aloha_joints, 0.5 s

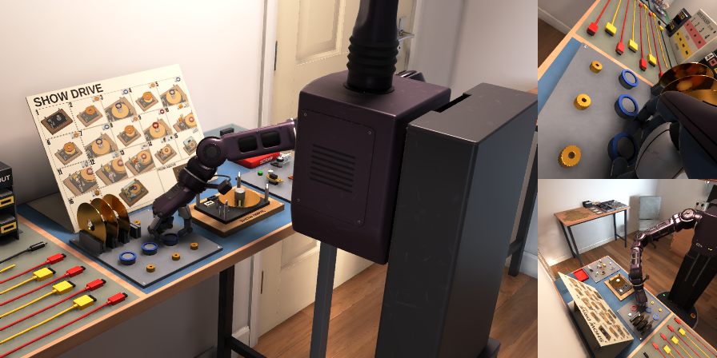R joints 56 41 -78 83 87 -43 -34, 516 -107 17, 0 0 -100, 42 91 0, 17, tips 14 18 91, 14 58 92, 5 37 57, -8 35 51, -18 33 46. Torso joints 742. Base. Camera -380 842 754, 52 -75 -41, -81 -59 6
[0.981, 0.723, -1.363, 1.444, 1.513, -0.759, -0.593, 0.21, 0.014, 0.018, 0.091, 0.014, 0.058, 0.092, 0.005, 0.037, 0.057, -0.008, 0.035, 0.051, -0.018, 0.033, 0.046, 0.742, 0.000, 0.000, 0.000]

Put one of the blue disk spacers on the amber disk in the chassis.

[0.998, 0.737, -1.357, 1.474, 1.509, -0.778, -0.568, 0.17, 0.014, 0.019, 0.090, 0.014, 0.055, 0.090, 0.005, 0.037, 0.057, -0.008, 0.035, 0.051, -0.018, 0.034, 0.046, 0.742, 0.000, 0.000, 0.000]
